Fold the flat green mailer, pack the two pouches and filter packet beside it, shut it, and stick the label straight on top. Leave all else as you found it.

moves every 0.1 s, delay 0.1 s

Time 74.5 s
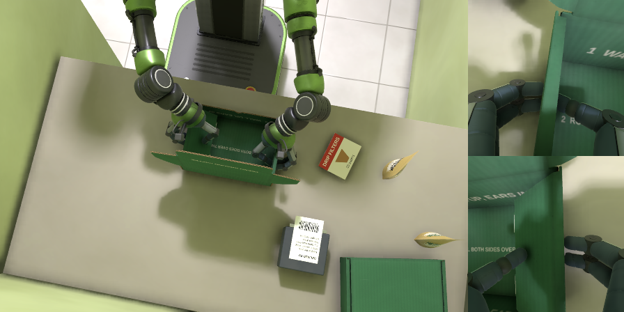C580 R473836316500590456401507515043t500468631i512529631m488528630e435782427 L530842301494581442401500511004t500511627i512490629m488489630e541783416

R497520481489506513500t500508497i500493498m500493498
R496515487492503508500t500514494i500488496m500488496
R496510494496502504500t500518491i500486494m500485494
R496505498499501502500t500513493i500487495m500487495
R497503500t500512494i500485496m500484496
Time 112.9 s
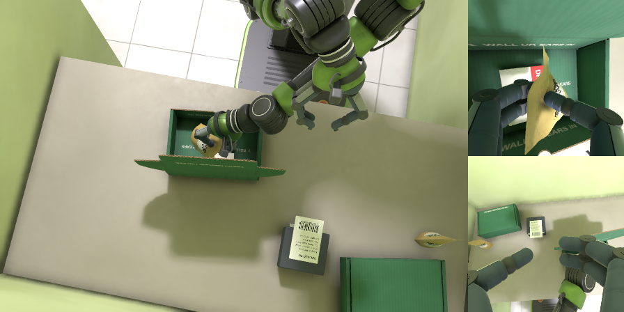C580 R543723301486576437402498519030t500476629i512523631m488523630e518751386 L490825311462589476408467523000t500506628i512493632m488493632e589751375

L536520495502504514500
L532523495502504513500
L525525496501503511500
L519525497501502508500
L512519498500501505500t500501499i500500498m500501497
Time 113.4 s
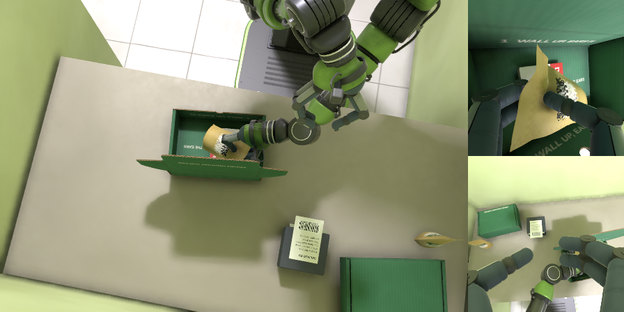C580 R543723301486576437402498519030t500476629i512523631m488523630e518751386 L503834310445582481417451527000t500506628i512494631m488493632e594751372

Lt500510501i500491499m500492498
Lt500516502i500485500m500488498
Lt500517502i500484500m500486500
Lt500514501i500487500m500487500
Lt500510500i500494500m500490500
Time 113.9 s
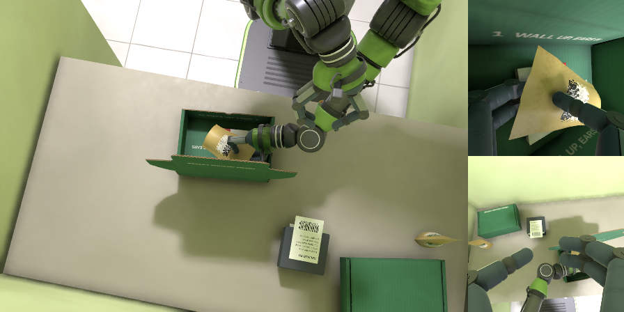C580 R543723301486576437402498519030t500476629i512523631m488523630e518751386 L505837309443580481419448527023t500521629i512480630m488481630e593750370

L500499501t500502500i500499500m500493500
Lt500498500
Lt500496500i500502500m500499500
L500500501t500499499m500501500
Lt500498499i500503500m500504500
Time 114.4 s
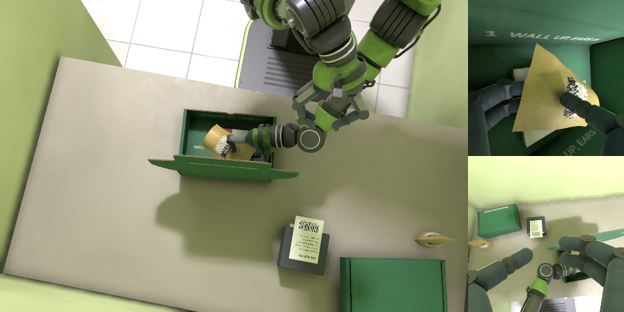C580 R543723301486576437402498519030t500476629i512523631m488523630e518751386 L505837309443580481419448528031t500524629i512477630m488474630e593750370

L500501501
hold
L502499501m500502500
L509489500500500498500t500499500
L517477499499499496500i500501500
